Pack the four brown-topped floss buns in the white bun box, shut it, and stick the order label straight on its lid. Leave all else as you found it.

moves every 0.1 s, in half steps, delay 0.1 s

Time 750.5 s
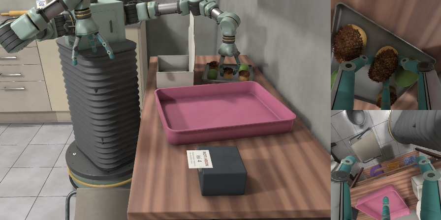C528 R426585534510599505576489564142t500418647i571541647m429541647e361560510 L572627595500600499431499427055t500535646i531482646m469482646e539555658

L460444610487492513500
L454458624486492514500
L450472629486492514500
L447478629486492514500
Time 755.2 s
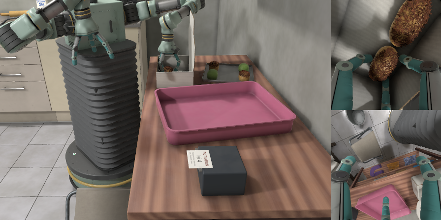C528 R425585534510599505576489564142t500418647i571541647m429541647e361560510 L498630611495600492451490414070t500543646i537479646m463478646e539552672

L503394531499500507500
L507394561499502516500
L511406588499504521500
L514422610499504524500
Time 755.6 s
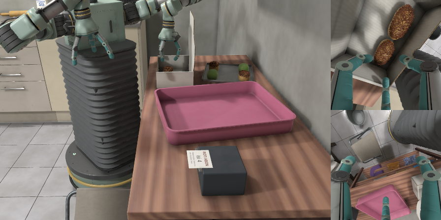C528 R425585534511599505576489564142t500418647i571541647m429541647e361560510 L499612615491599491451488414070t500543646i537479646m463478646e537544682

L514436622497504523500
L512450629494504520500
L517462630493504516500
L534478625490506507500
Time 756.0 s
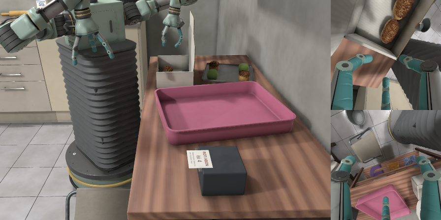C528 R426585534511599505576489564142t500418647i571541647m429541647e361560510 L501601632479597489451480415070t500543646i537479646m463478646e530553710

L558490615489506500500
L583508595487508496500
L604518577489508491500e456568547
L617530558493510490500
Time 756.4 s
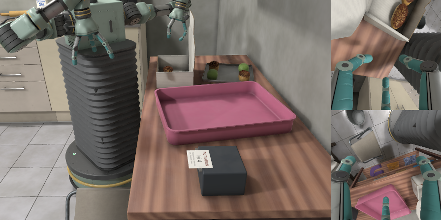C528 R426585534510599505576489564142t500418647i571541647m429541647e361560510 L510598655474595481449470419070t500543646i537479646m463478646e519572729

L623536544497510489500
L624542526501512487500
L624542506503512486500
L615542468507514484500
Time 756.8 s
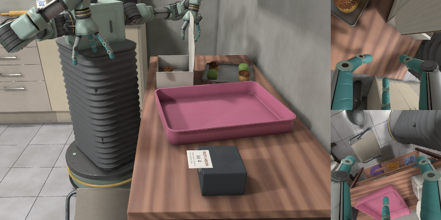C528 R426585534510599505576489564142t500418647i571541647m429541647e361560510 L530604663477595478443469424070t500543646i537479646m463478646e515577733

L602540435510514484500
L582540404514514483500
L568540390514512483500
L556544386513512482500e563434387
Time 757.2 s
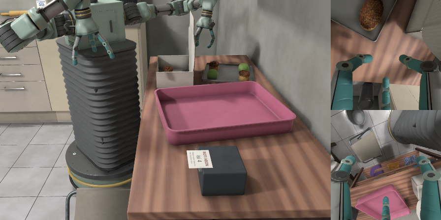C528 R426585534510599505576489564142t500418647i571541647m429541647e361560510 L547610657482597483435475428070t500543646i537479646m463478646e524568724

L548546390510510484500
L537544407509508486500
L526538427507506490500
L513524456
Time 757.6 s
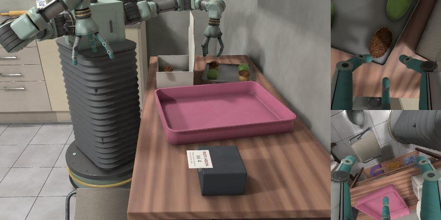C528 R426585534510599505576489564142t500418647i571541647m429541647e361560510 L557618638489599491429486431070t500543646i537479646m463478646e533558705

hold
hold
L497498500
hold
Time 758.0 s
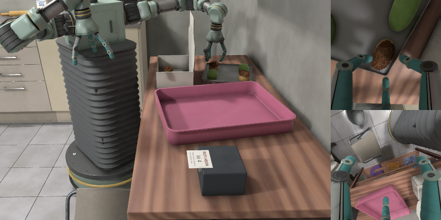C528 R426585534510599505576489564142t500418647i571541647m429541647e361560510 L560622631492600494427490432070t500543646i537479646m463478646e535557699

L499502499t500505500i504498500m496498500
L499514490503496497500t500506500i505497500m495497500
L499530484507492496500
L499540484
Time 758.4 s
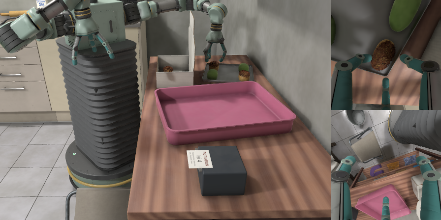C528 R426585534510599505576489564142t500418647i571541647m429541647e361560510 L560622631493600494427490433074t500545646i539478646m461477646e536557698

L500540492506496497500
L500526500
hold
hold
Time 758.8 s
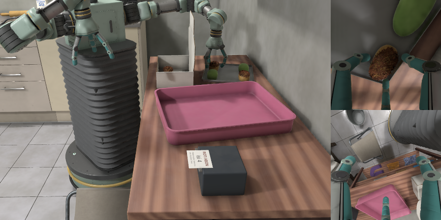C528 R426585534510599505576489564142t500418647i571541647m429541647e361560510 L560630629495600498429495430081t500548646i542476646m458476646e537559695

L497498500
hold
Lt500496500i496502500m504502500
Lt500488500i489506500m510506500
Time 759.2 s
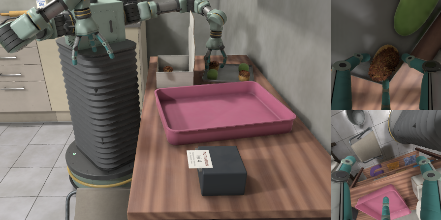C528 R426585534510599505576489564142t500418647i571541647m429541647e361560510 L560631629495600498429495430081t500548646i542476646m458476646e537559695

Lm510506500
Lt500488500i490506500m510506500
Lt500499500i499501500m501501500
Lt500499500i499501500m501501500
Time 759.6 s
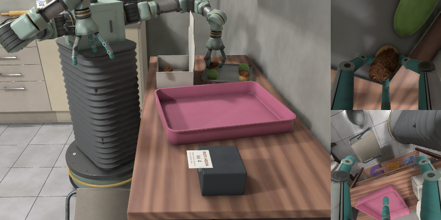C528 R426585534510599505576489564142t500418647i571541647m429541647e361560510 L560631629495600498429495430062t500538646i534480646m466480646e537559695

Lt500499500i498501500m501501500
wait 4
L497468503
L496440507
L487414530501498504500
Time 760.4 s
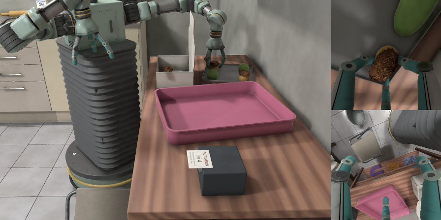C528 R426585534510599505576489564142t500418647i571541647m429541647e361560510 L560630629495600498429495430056t500535647i531482647m468482646e537559695

L479410555501496510500
L469414582501496513500
L463424599500496514500m501501500
L453436609497496514500t500499500
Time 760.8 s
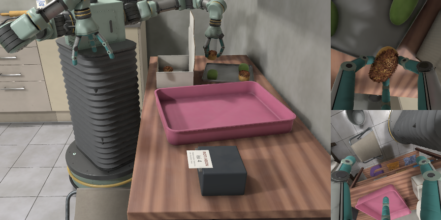C528 R426585534510599505576489564142t500418647i571541647m429541647e361560510 L558615636491600498431492428056t500535647i531482647m469482646e534556702

L446446610493492516500
L433456606487490516500
L419464597483488517500i498501500m502500500
L399474575479488515500t500499500e443596573
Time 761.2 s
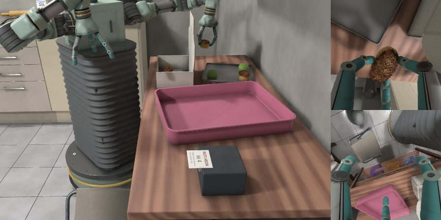C528 R426585534510599505576489564142t500418647i571541647m429541647e361560510 L550606653484598494434485427055t500535647i531482647m469483646e526563720

L384480548477488514500e445594561
L374484512479488513500t500498500m501501500e455578542
L371486487482490513500m501501500
L376486463486490514500
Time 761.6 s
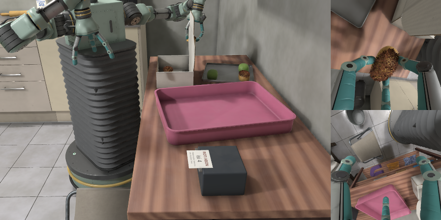C528 R426585534510599505576489564142t500418647i571541647m429541647e361560510 L531602665476594478442468425054t500535647i530482647m470482647e516580732

L383486444489494514500i498502499e503510497
L396488423493496513500t500498499m502501499e523468483
L411492405499498510500
L434496388506498506500m502501500
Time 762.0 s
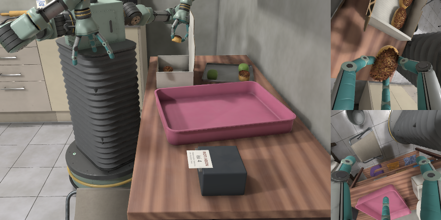C528 R426585534510599505576489564142t500418647i571541647m429541647e361560510 L510600656470591470448458425053t500534647i530483646m470483647e515583732

L455500375511498500500t500499500
L476506368514496492500
L488512366517494483500e564344346
L498516364518494476500e553362321
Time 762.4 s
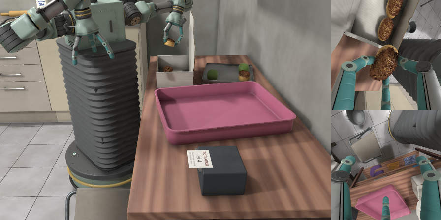C528 R426585534510599505576489564142t500418647i571541647m429541647e361560510 L502600639470592474449461423052t500533646i530483646m470483647e526560719

L500520364521494470500e537378299
L505526368523494466500i498501500e519394292
L510530374523494463500e499416289
L519538383521492462500e485440301
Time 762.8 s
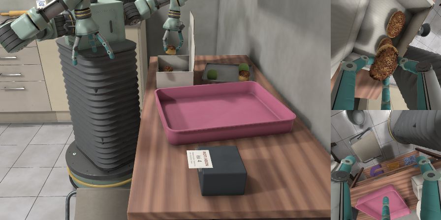C528 R426585534510599505576489564142t500418647i571541647m429541647e361560510 L503604614487598488447482417051t500533647i530483646m471483647e533537687

L527546391519492462500e474462315
L534560407517494466500
L537572424514496472500
L531578449510498482500
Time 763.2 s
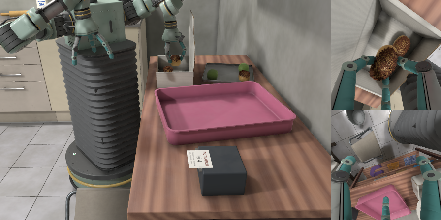C528 R425585534510599505576489564142t500418647i571541647m429541647e361560510 L507610596507600499449503414051t500533647i529483646m471483647e530529654

L521578470
L511568486
L506556494499500499500
L501534499
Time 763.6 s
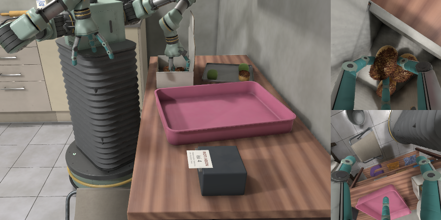C528 R425585533511599505576489564142t500418647i571541647m429541647e361560510 L512626587517598506451513414051t500533647i529483646m471483647e529535641

L500516500
hold
hold
Lt500499500
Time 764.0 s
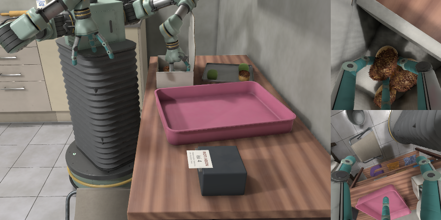C528 R425585534511599505576489564142t500418647i571541647m429541647e361560510 L512630586517598505451513414051t500533646i529483646m471483647e529538639

hold
hold
L500498503
L501498504
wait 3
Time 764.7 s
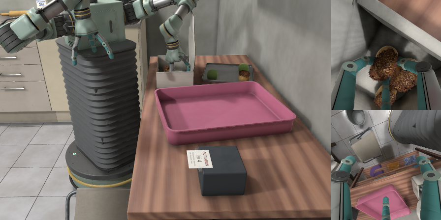C528 R425585534510599505576489564142t500418647i571541647m429541647e361560510 L513630587517598505451513414051t500532647i529483646m471483647e530538639

hold
Lt500502500i501500500m499500500
Lt500507500i505497500m495497500
Lt500510500i508496500m493496500
Lt500509500i507496500m493496500
Lt500505500i505497500
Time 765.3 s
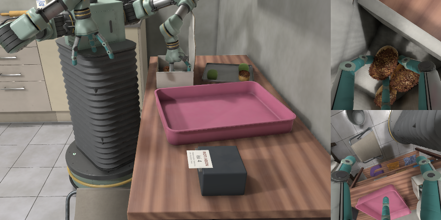C528 R425585534511599505576489564142t500418647i571541647m429541647e361560510 L513630587517598505451513414063t500540647i534481647m466480647e530538639

L499498501
Li503498500
L499494501
L499470501
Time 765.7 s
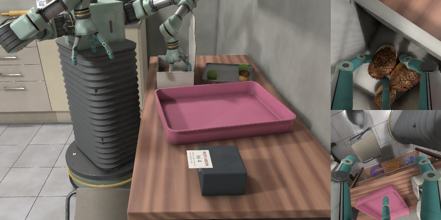C528 R425585534511599505576489564142t500418647i571541647m429541647e361560510 L513630587517598505451513414070t500543647i537479647m463479647e530538639

L496440504499500499500
L486408514496500501500
L473394530494500506500
L462400558491502517500i499501500
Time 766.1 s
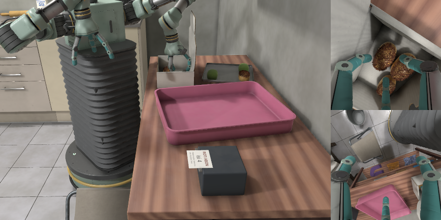C528 R425585533510599505576489564142t500418647i571541647m429541647e361560510 L511620588517598504451512414071t500543647i539478647m463479647e529533642

L454416585487502527500
L459434609484502535500e526508660
L468446622483502540500e525532684
L477456630480502540500
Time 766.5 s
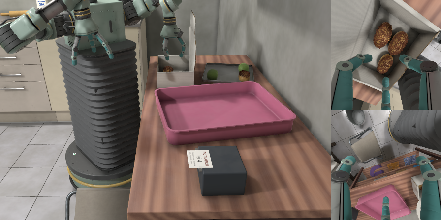C528 R425585534511599505576489564142t500418647i571541647m429541647e361560510 L505607599505600497449500414071t500543647i538478647m463479647e531528662

L484462634480504540500
L488468636480502534500
L492472637482502530500
L498480637483500525500
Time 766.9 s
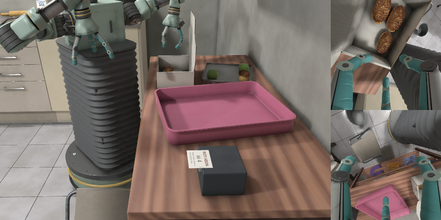C528 R426585534511599505576489564142t500418647i571541647m429541647e361560510 L501599625480596483451475416071t500543647i538478647m463479647e532541698

L508486636484500521500
L532496626487498513500
L560504615490496504500
L586512598493496499500
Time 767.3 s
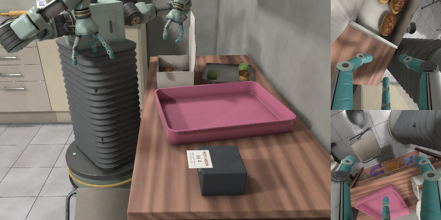C528 R426585534510599505576489564142t500418647i571541647m429541647e361560510 L502597645469592474454462419071t500543647i538478647m463479647e523569725

L603516584499496496500
L614518570503496494500
L621518557506498492500
L626516533510498490500
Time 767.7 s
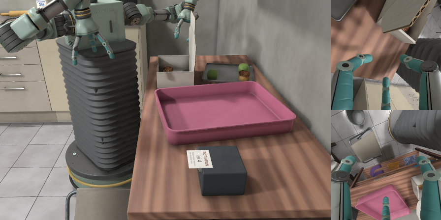C528 R426585534510599505576489564142t500418647i571541647m429541647e361560510 L521600661471591470456459420071t500543647i538478647m463479647e514582734

L627512506513500487500
L622508466516500487500
L613508435516498484500
L601508411516496484500
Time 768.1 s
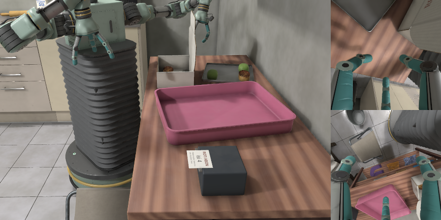C528 R426585534510599505576489564142t500418647i571541647m429541647e361560510 L540603663476594474454466418071t500543647i538478647m463479647e518574731

L591512398514496483500e564420400
L584514391511496483500e558428394
L578518389510494482500e554434384
L575522386509494483500
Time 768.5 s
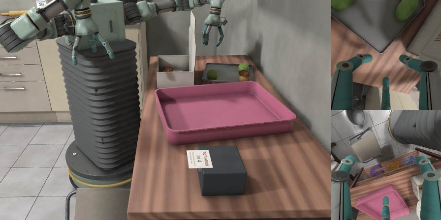C528 R426585534510599505576489564142t500418647i571541647m429541647e361560510 L559605644485597483453477415071t500543647i538478647m463479647e529561715

L573524386507494484500
L571526384504494484500
L570528383503492483500
L567532383503492483500
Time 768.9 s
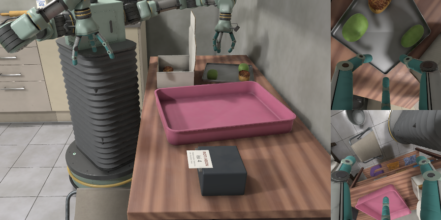C528 R426585534510599505576489564142t500418647i571541647m429541647e361560510 L572610625493599486455485412071t500543647i538478647m463479647e536553695

L564534383503492483500
L560538387500494483500
L556542394500494483500
L546542410500494486500
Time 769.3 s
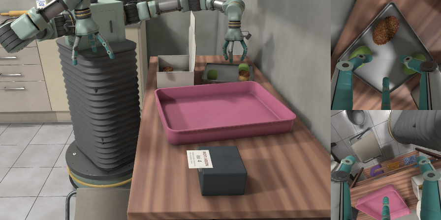C528 R426585534510599505576489564142t500418647i571541647m429541647e361560510 L584616605503599487457490410071t500543647i538478647m463479647e539554672

L533536431500496489500
L517524458500498492500
L507510482
hold
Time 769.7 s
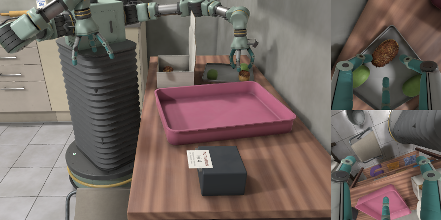C528 R426585534510599505576489564142t500418647i571541647m429541647e361560510 L590622594509599488459492409071t500543647i538478647m463479647e539558656

hold
hold
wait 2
L494496500
hold
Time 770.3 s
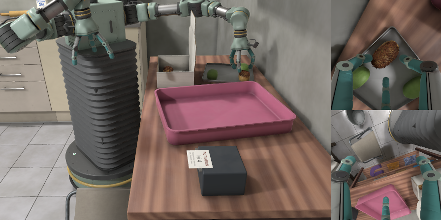C528 R426585534510599505576489564142t500418647i571541647m429541647e361560510 L590623594509599487459492409071t500543647i538478647m463479647e539559655

hold
hold
L500500494503510494500t500504500i503498500m496498500
L501506490506522489500t500505500i504497500m495497500
